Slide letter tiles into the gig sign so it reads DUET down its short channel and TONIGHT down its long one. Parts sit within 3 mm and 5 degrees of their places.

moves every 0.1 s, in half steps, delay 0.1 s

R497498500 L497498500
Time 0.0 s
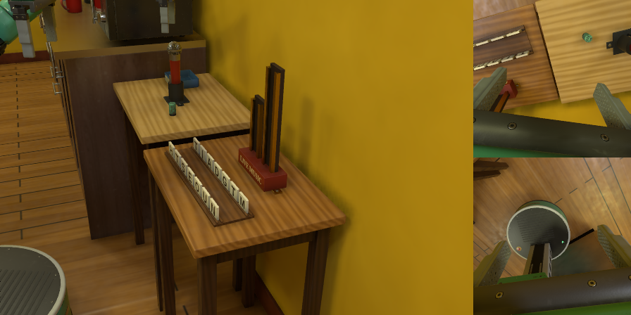C528 R400573503500600500496500400110e341535433 L449589624500600500503500600110e373549676

B503498500
B511494500
B522488500
B533482500
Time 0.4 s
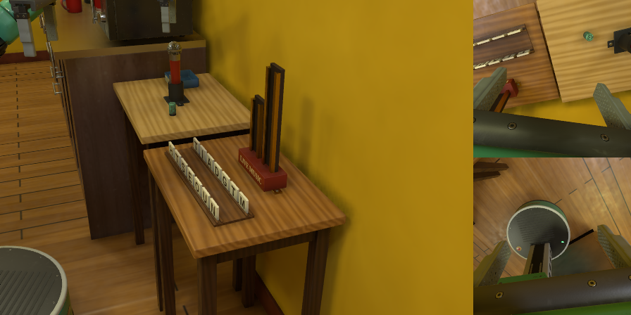C528 R401573502500600500496500400110e343535432 L450589624500600500503500600110e375549675

B542476500
B549472500
B553470500
B554470500
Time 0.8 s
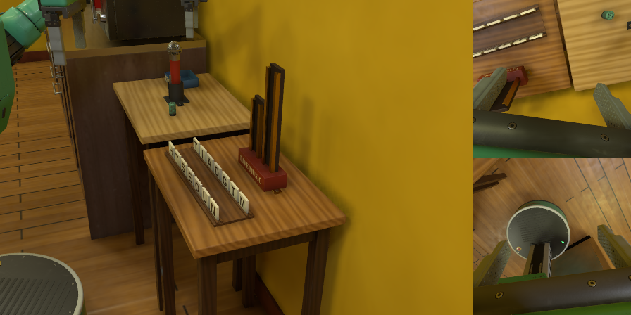C528 R419574491500600500496500400110e360535422 L468590613500600500503500600110e392549664

B554470500
B552471500
B547473500
B539478500
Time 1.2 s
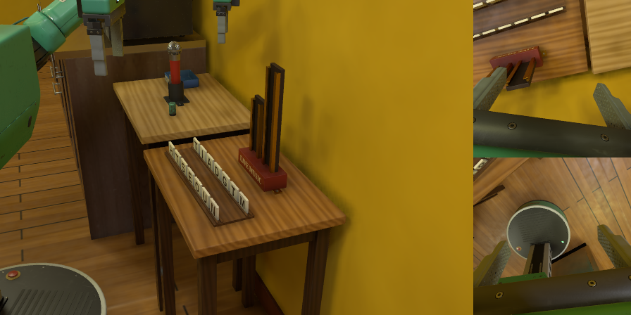C528 R444574476500600500496500400110e382535408 L493590598500600500503500600110e414549651

B530483500
B520489499
hold
hold
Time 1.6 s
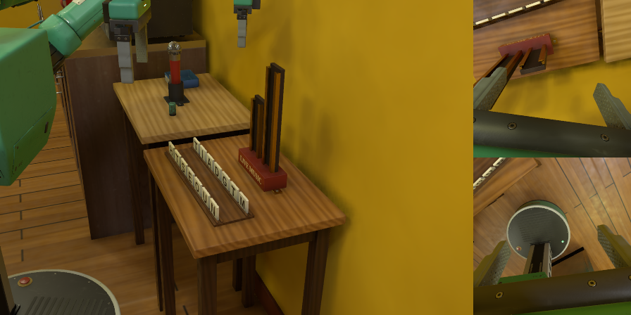C528 R454574469500600500496500400110e395535400 L504590590500600500503500600110e427549643

hold
hold
hold
hold
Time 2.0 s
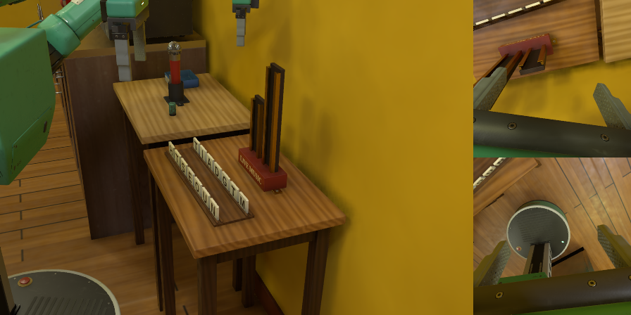C528 R454573469500600500495500400110e395535400 L503589591500600500503500600110e427549643

hold
hold
R496498501 L487518503500484500460
L480542504500468500460
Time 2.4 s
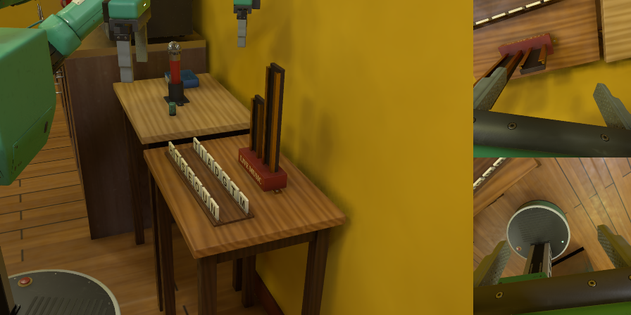C528 R454573469500600500495500400110e395535400 L504589591500600500503500600110e427549642

L472562507500452500460
L465576508500442500460e483512530
L458590509500430500460e480514532
L454600510500422500476e481522537
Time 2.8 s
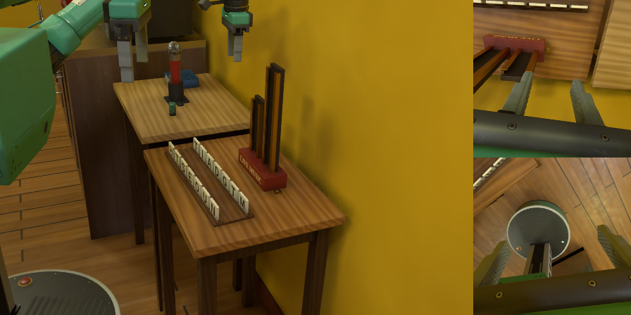C528 R454574469500600500495500400110e395535400 L499602592500600500471500596048e424552648

L449608511500416500500e486542543
L448614512500412500500e492558546
L448616512500408500500e493566545
L446614511500408500500e495572544
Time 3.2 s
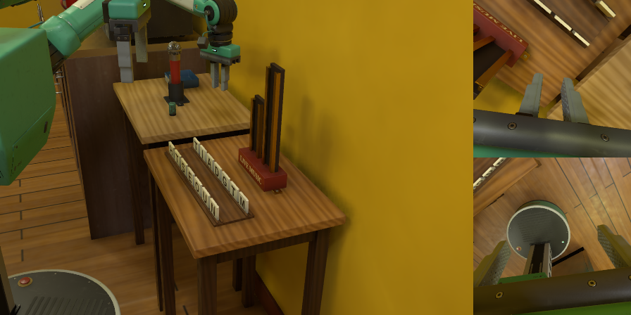C528 R454574469500600500495500400110e395535400 L487629595500600500417500555024e421560657

L448610510500412500500e495564535
L451604510500418500500e494564531
L458594509500426500500e495556525
L462584508500434500500
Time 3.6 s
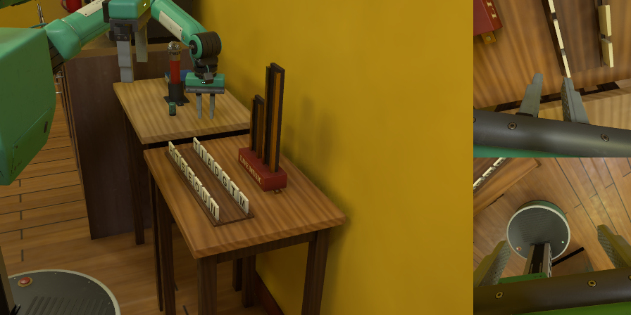C528 R454574469500600500495500400110e395535400 L477652597500600500400500496024e419573665

L468566506500446500500e497536513
L474550503500458500500e497540513
L486526502500476500500e499528508
hold
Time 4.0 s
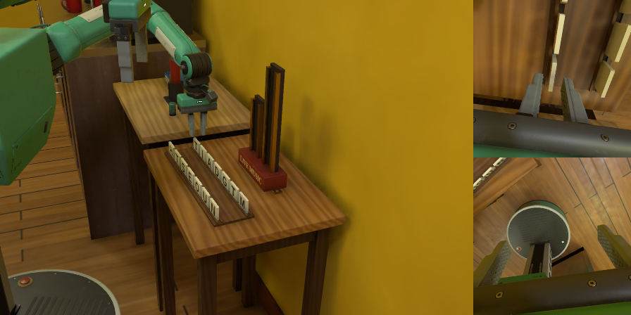C528 R454573469500600500495500400110e395535400 L471666598499600500408499460024e418583669

hold
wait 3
L497496500
hold
hold
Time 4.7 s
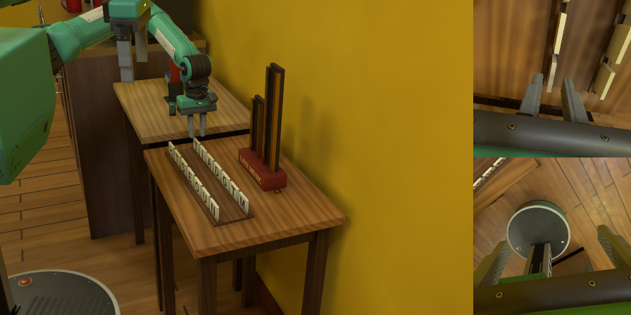C528 R454574469500600500495500400110e395535400 L471666598499600500409500459024e418584669

hold
L495508504
L494518508499498498500
L494526508
L497526503
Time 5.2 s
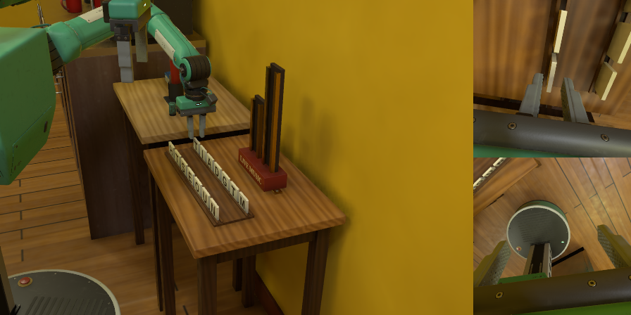C528 R454574469500600500495500400110e395535400 L471668599500600500409500459024e417585670

L499520498
L497512497502500499476
L499504498
L497500500500500500500
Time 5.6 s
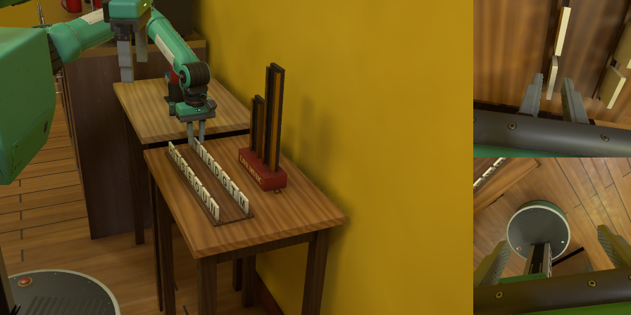C528 R454574469500600500495500400110e395535400 L470673600500600500409500458018e418587670

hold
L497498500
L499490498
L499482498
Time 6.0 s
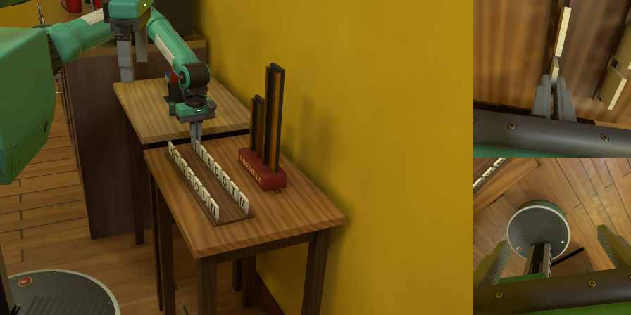C528 R454574469500600500495500400110e395535400 L470673600500600500409500458005e418587670

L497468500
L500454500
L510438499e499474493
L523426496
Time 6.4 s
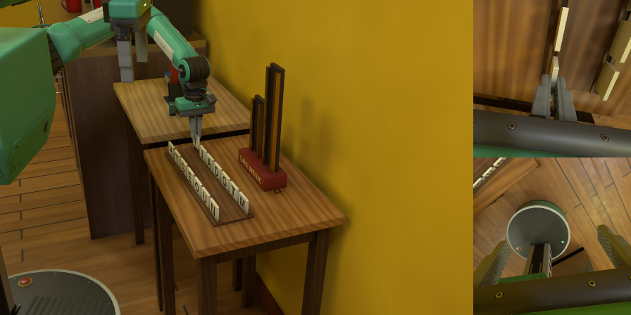C528 R454574469500600500495500400110e395535400 L470667600500600500409500458006e416585671

L535414489
L547406481500502500500
L558402475
L567400468502504499500e544452450
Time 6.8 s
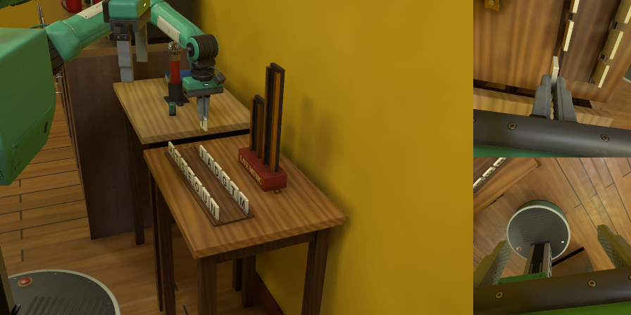C528 R454573469500600500495500400110e395535400 L476652598500600500409500458005e418578668

L573402462e549450441
L577408461500504500500e551456434
L577420461
L576430460502502499500
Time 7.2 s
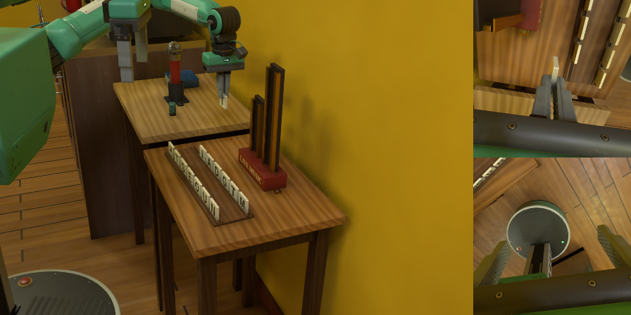C528 R454574469500600500495500400110e395535400 L493629590499600500408499461005e428568656

L571446464502502499500
L564462467
L555484475
L541500481
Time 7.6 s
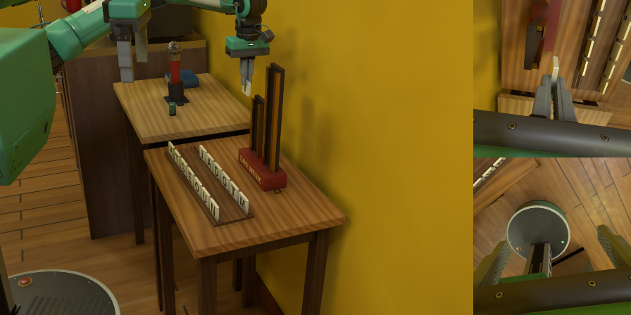C528 R454574469500600500495500400110e395535400 L509617582499600500407499462005e438564642

L524504491
L506502498499502498500
hold
hold
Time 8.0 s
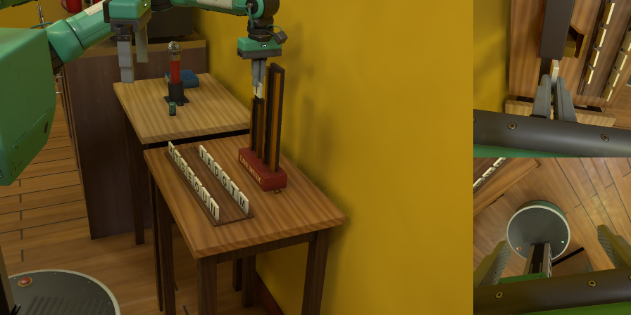C528 R454574469500600500495500400110e395535400 L515617580499600500407499463005e441565637

hold
hold
L498504504
L498512504502498499500
L498520504
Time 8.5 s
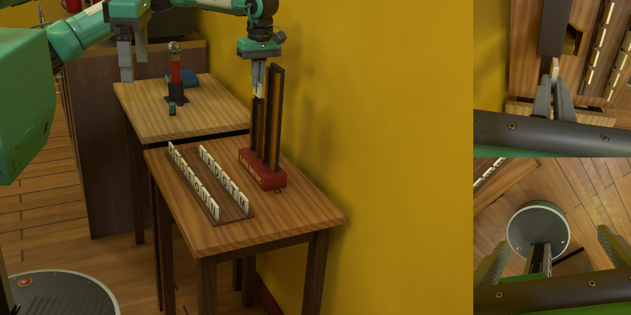C528 R454574469500600500495500400110e395535400 L515618580500600500407500463005e441565637

L498522501e504506499
L498524501e504506499
L498524501
L498520501
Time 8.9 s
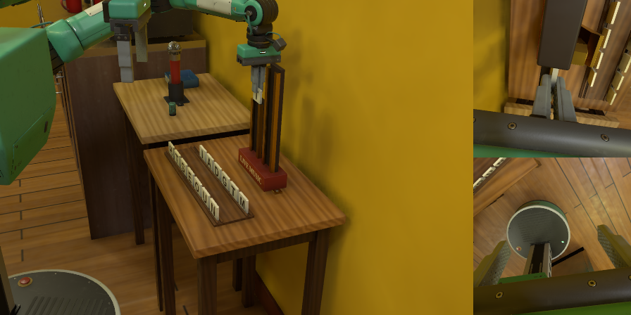C528 R454573469500600500495500400110e395535400 L515623580500600501407500462005e442566638

L498514501
hold
L496500501500500500500
hold
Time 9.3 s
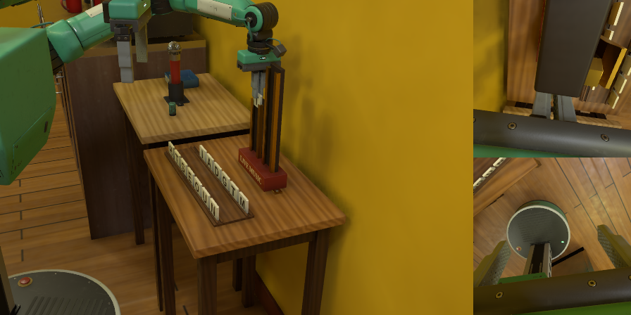C528 R454574469500600500495500400110e395535400 L515626580500600500407500462005e442568638

hold
L498498501501500502519
hold
L497498500500500500500
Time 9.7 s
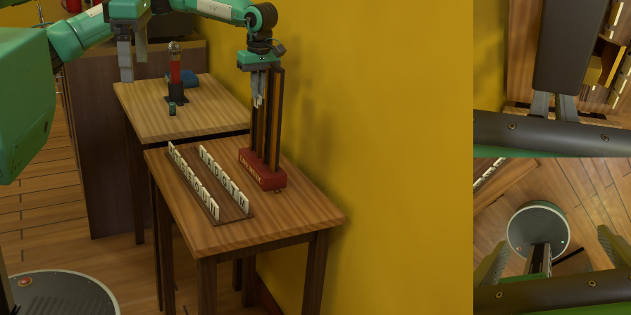C528 R454574469500600500495500400110e395535400 L515626581500600500407500462019e442568638

hold
L497496500
L497486500
L496480498
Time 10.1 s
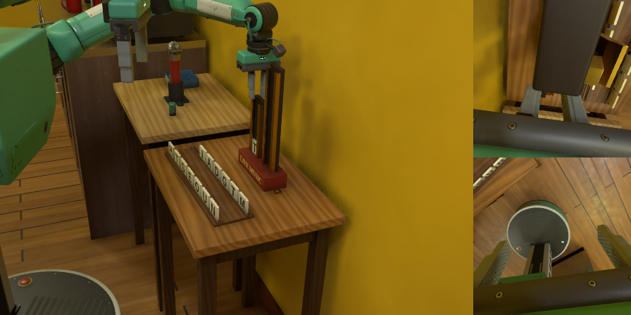C528 R454574469500600500495500400110e395535400 L515626581500600500407500462024e442568638

L486480493
L474486485
L461496478
L450510471
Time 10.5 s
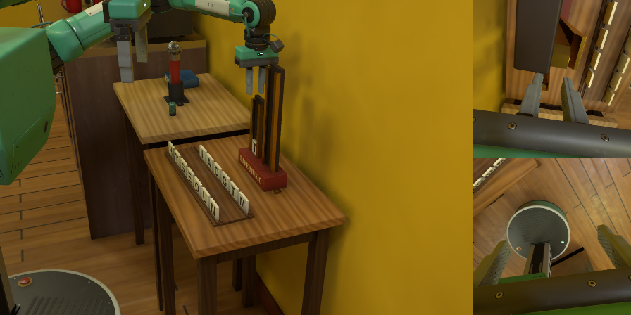C528 R454574469500600500495500400110e395535400 L514623579500600500407500462024e441566638

L442528465500498500500
L437544462e497504505
L431558458e500506503
L429566455
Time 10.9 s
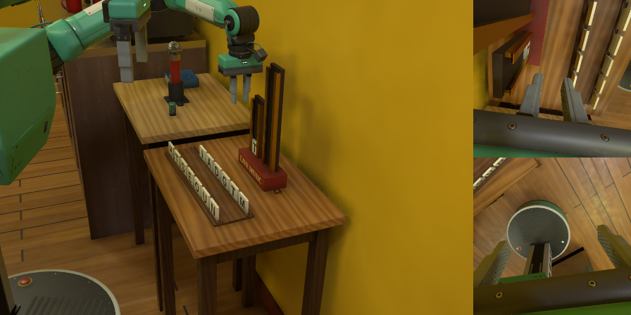C528 R454574469500600500495500400110e395535400 L501628572500600501408501462024e439566641

L429576455498498501500
L427580457
L431580458500498500500
L434578459e522520479
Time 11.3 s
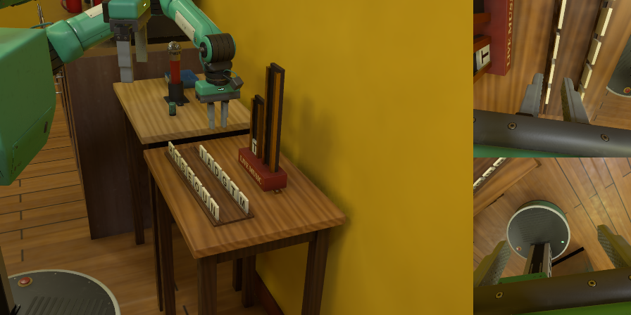C528 R454574469500600500495500400110e395535400 L488642564500600500408500461024e441569641

L441574463e522520476
L447566468498498501500e522522476
L457554473
L468540480
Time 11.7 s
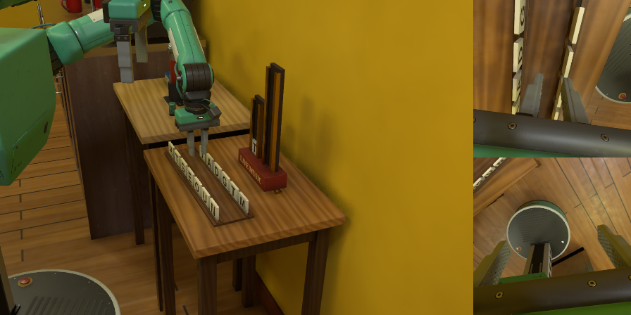C528 R454574469500600500495500400110e395535400 L474661554500600501409500460024e445573636

L481522490
hold
hold
hold
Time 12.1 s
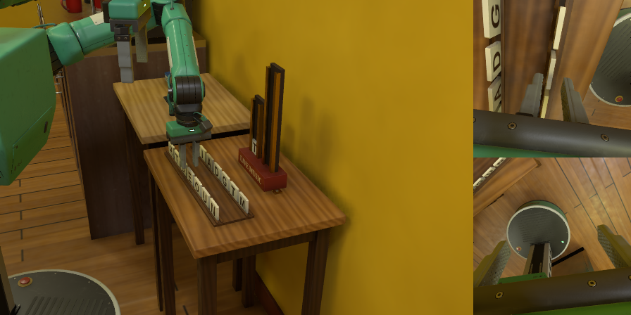C528 R454574469500600500495500400110e395535400 L470666552500600500409500459024e447576634

hold
L501508502500498500500
L503518500
L500524500
L498524501
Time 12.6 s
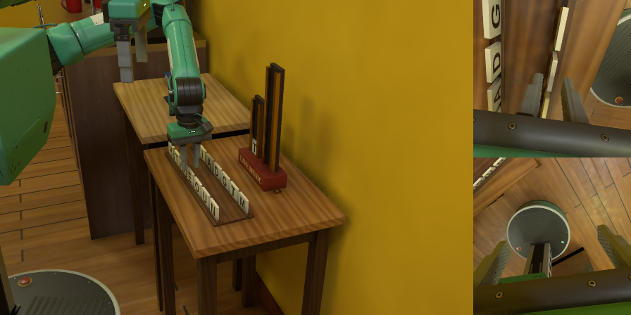C528 R454574469500600500495500400110e395535400 L470668552500600500409500459024e448577634

L498520501
L500512500500500500476
hold
hold
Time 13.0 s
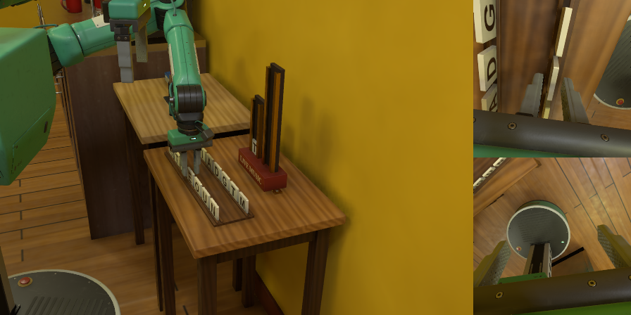C528 R454574469500600500495500400110e395535400 L470673552499600500409500459024e449579633

hold
hold
L497490500
L497482500
L498468501
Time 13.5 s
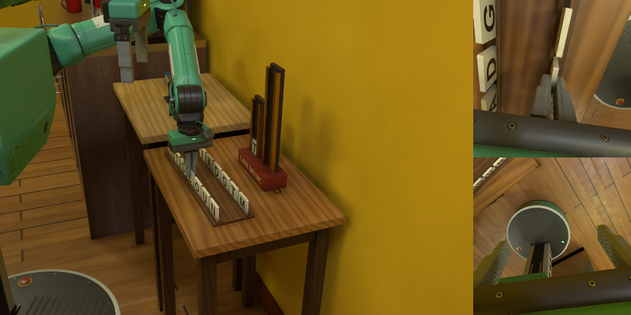C528 R454574469500600500495500400110e395535400 L470673552499600500409499458005e449579633

L500456503
L511440509e485470510
L524428514e482466513
L539418522e480468514
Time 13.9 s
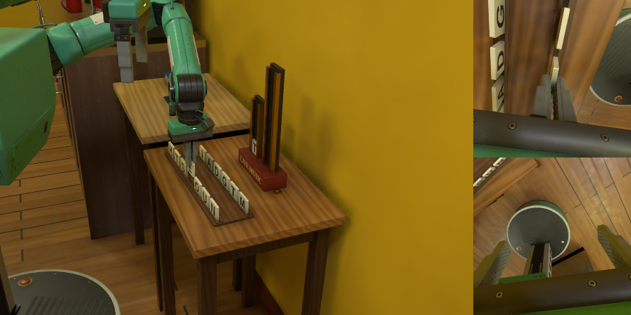C528 R454574469500600500495500400110e395535400 L471664552499600500409500459005e446575635

L550412531502502499500
L559408539
L566406544500502500500
L571410548500504500500
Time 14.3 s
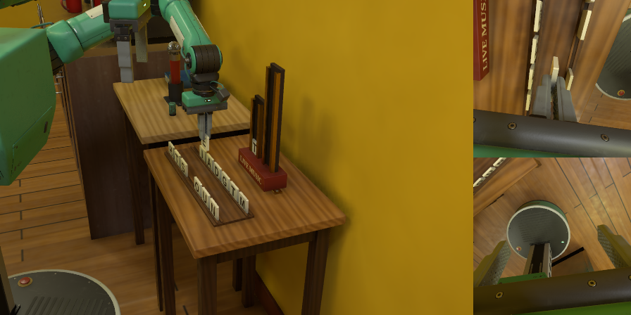C528 R454574469500600500495500400110e395535400 L482645558500600500409500459005e441568639

L574414551
L574420551e495482494
L574430551502502499500e500482487
L571446548
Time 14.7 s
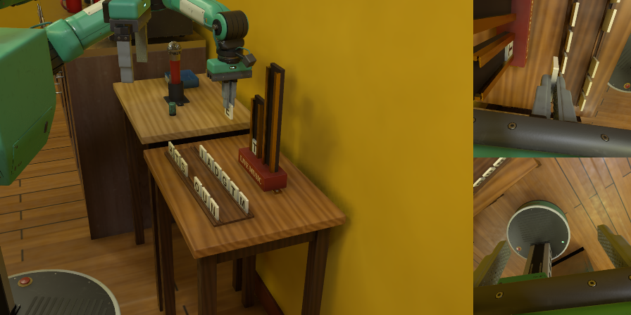C528 R454574469500600500495500400110e395535400 L496629568499600500408499461005e439565640

L566460544500502497500
L555480538499502498500
L543492529500502500500
L524500516
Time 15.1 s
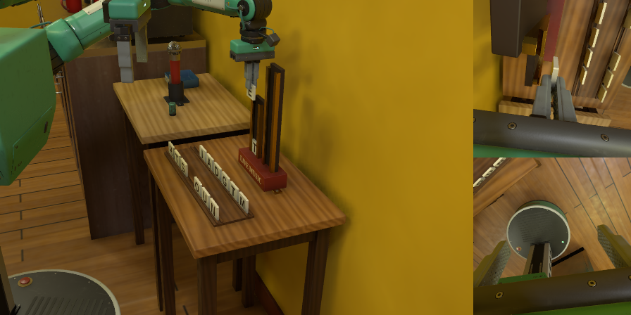C528 R454574469500600500495500400110e395535400 L512618578500600500407500463005e440564638

L507500505
hold
R497498500
hold
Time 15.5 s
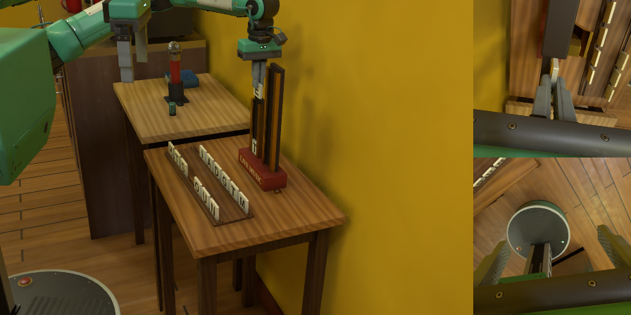C528 R454574469500600500495500400110e395535400 L515618580499600500407500463005e441565637

hold
L498506501
L497512503500498500500
L497518503
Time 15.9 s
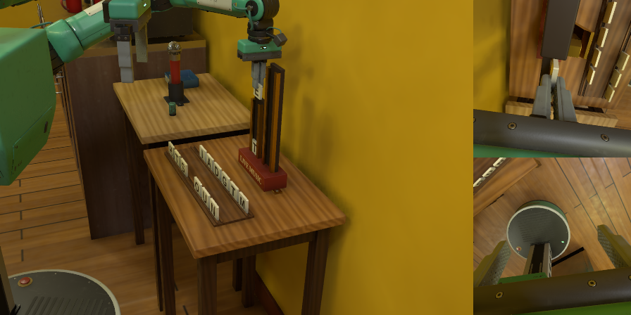C528 R454574469500600500495500400110e395535400 L515619580499600500407500463005e441565637

L498518501
L498520501
L498520501
L498516501
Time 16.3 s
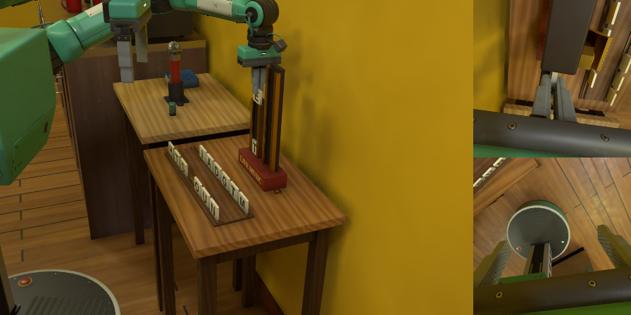C528 R454574469500600500495500400110e395535400 L515623581500600500407500462005e442567638

L497512503
L497504503
hold
hold
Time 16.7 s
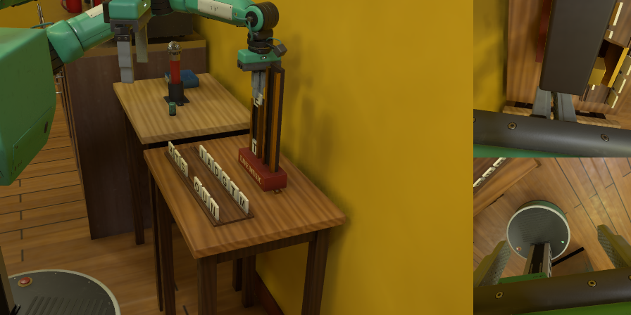C528 R454574469500600500495500400110e395535400 L515626580500600500407500462005e442568638

L497498503502500499519
hold
hold
hold
L499492498
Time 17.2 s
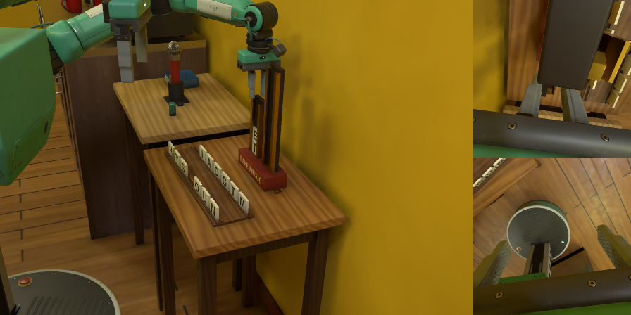C528 R454574469500600500495500400110e395535400 L515626581500600500407500462024e442568638

L497484500
L492480496
L481484487500496500500
L469492476500494500500
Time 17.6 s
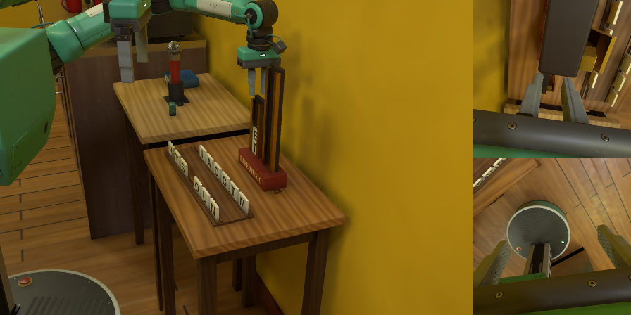C528 R454574469500600500495500400110e395535400 L515623581500600500407500462024e442567638

L459502467500492500500e496488498
L450516456500490500500e497490497
L445530447500490500500e503500495
L444542440498494501500e511508488
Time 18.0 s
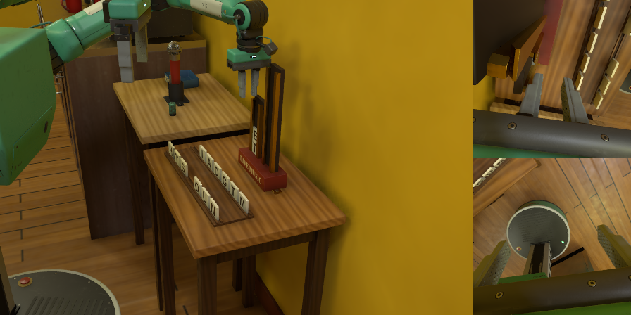C528 R454573469500600500495500400110e395535400 L507624574500600501410501457024e440565638

L446552433498496501500e516508479
L450560427
L453564422
L456568419
